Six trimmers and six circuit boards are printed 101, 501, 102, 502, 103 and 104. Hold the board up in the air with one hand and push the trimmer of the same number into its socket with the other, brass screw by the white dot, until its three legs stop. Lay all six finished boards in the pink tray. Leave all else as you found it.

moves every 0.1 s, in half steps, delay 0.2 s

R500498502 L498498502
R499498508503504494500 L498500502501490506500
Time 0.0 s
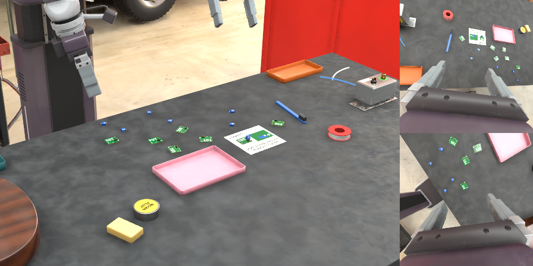C529 R443644566525597507528500404094e411533601 L527633642521575437412487455094e490527695

R501498518510510487500 L498500502502474514500
R503496535518516474500 L494500501505454523500
R505494551526522461460 L492502501508434533500
R511492566525524451460 L490502499507420539500
R516490575516524446482 L488504498507414539500
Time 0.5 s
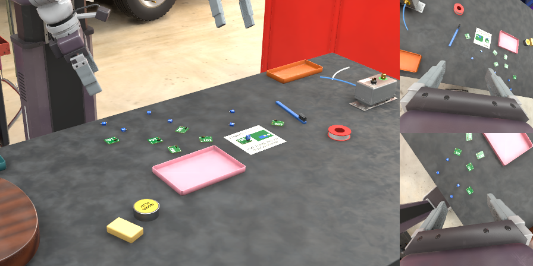C529 R444644574543589515517508402065e406534600 L526634642526582448436474428094e487525692

R515492565502526454500 L488504500505410539500
R512494544489528466500 L486502500503406539500
R508496529483524477500 L484502498501406536500
R503498519486518488500 L485504494499406534500
R501498510491512493500 L483504494499406534500
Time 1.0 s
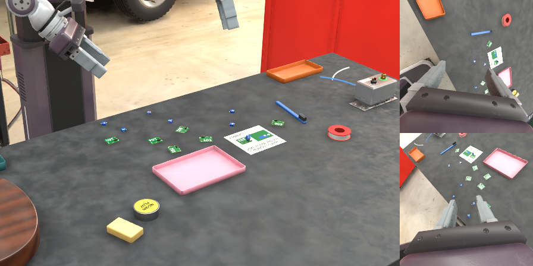C529 R448642588575567500497503400047e399537607 L523635641526593475526469409094e483524686

L481504491497406534460
L479504489495406534460
L478504487495406534460
L478504487495406536500
L478504485495408536500
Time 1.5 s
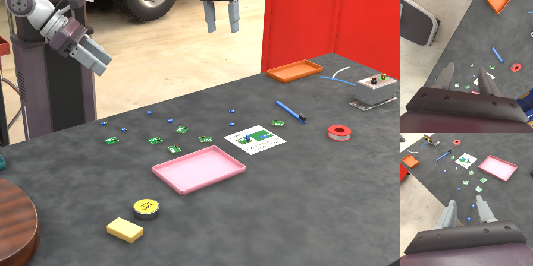C529 R448642589576564493491500400047e399538609 L517637638508599490595489470046e485527680

L476504483495408538500
L476504481497406538500
L477506479498406540500
L479504477497408540500
L479504477498410542500
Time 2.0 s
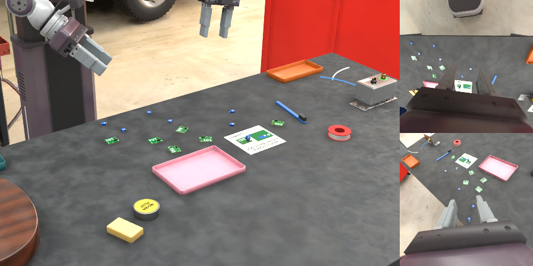C529 R448642589577564493491500400047e399538609 L510638632483597483579524556046e490531677

L477504477500410544500
L477504475500408544500
L479504475500408544500
L481506475498410544500
L484506472498410546500
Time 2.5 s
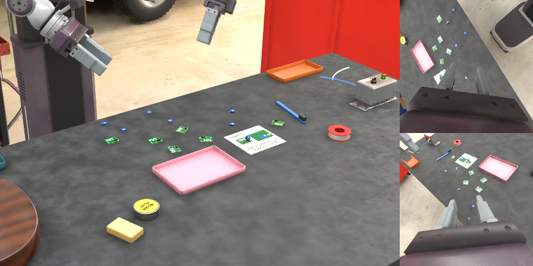C529 R448642589577564493491500400047e399538609 L504640624468586460493540592046e494535677

L484506472497410548500
L483504473496410546500
L485504476494414544500
L487506478492418543500
L490506483491432535500
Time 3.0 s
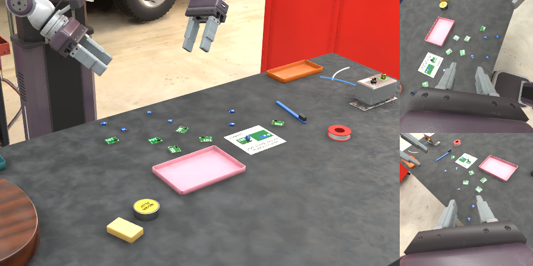C529 R448642589577564493491500400047e399538609 L499641614481570431410515541046e491539678

L494504487493450523500
L497502495496470514500
L498500502497488506500
hold
hold
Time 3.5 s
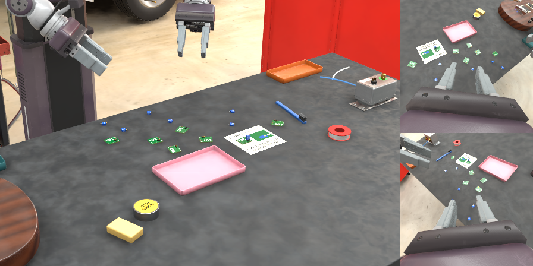C529 R448642589577564493491500400047e399538609 L498642611493564424400500508046e486541677

hold
hold
R497498504 L497498504
R497496504
R499496504
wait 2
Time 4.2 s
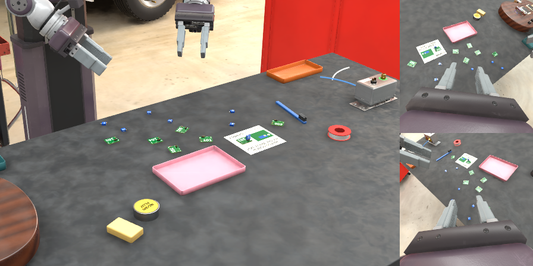C529 R448642589577564493491500400047e399538609 L498642611493564424400500509046e486541677

hold
R500504502 L500502502e495504503
R500516502e500516500 L500514502e495518505
R498528502e500530500 L497530504e497534504
R498542502e500544500 L500542502e500544500
R500552502e502552498 L500550500e502552498
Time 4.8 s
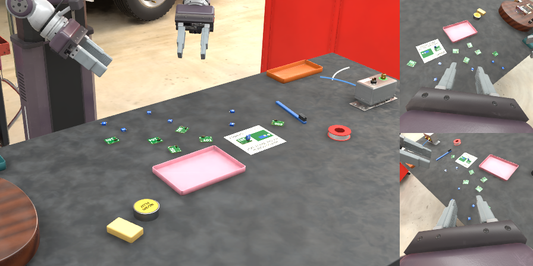C529 R448645589576564493491500400047e399542609 L498645612493564424400500509046e486546678

R500556502e503556496 L500556502e503556496
R500550502e502552498 L500552502e502552498
R500542502e500544500 L499544504e500544500
R500538502e500540502 L497536504e498540502
R497532504e499534504 L498532502e498536502
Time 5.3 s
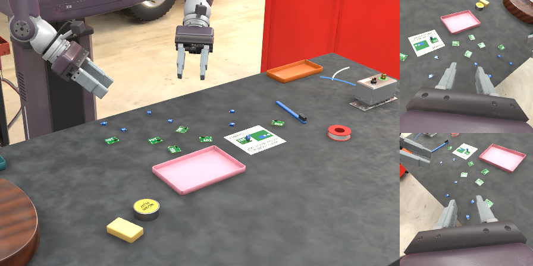C529 R448659589577564493491500400047e399556609 L498659611493564424400500509046e486560678

R497520504e499524506 L500522502e497526504
R500508502
hold
hold
hold
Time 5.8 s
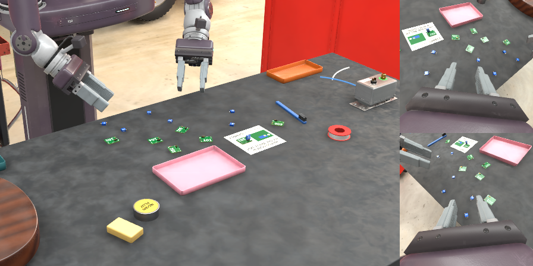C529 R448665589577564493491500400047e399561610 L498665612493564424400500509046e486565678

hold
R506496497499498506500 L499494492498504500497
R519494491498494512500 L499486478496508501497
R546502476499484522500 L501474452492514503500
R570512461498472528500 L504462430488520502500
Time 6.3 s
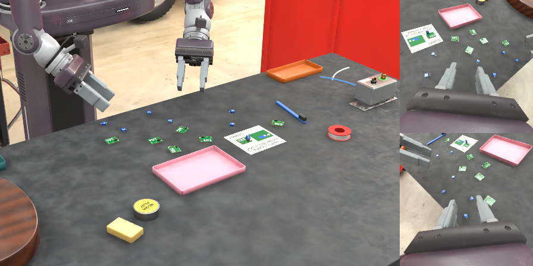C529 R450665588574567495494499400047e401560610 L498664609491563423401500512046e486565677

R587514452497466522500 L504464430488522502500
R596514445497462508500 L504468440490520503500
R599510443501464492500 L501476462492512501500
R598508447505468480500 L499484482494506501500
R585514453507476477500 L499490494
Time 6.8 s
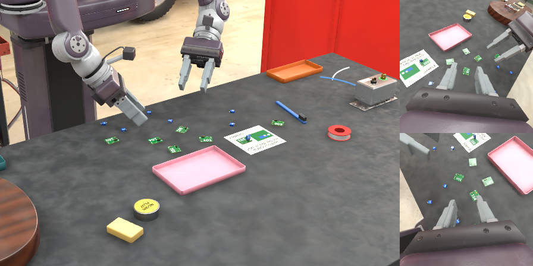C529 R474669574563576516525499403047e418568599 L499656592476556420404500528043e490567671

R570520461509484477500
R541518477506492483500
R515514492
R504512499501500496500
R502512502 L497498504
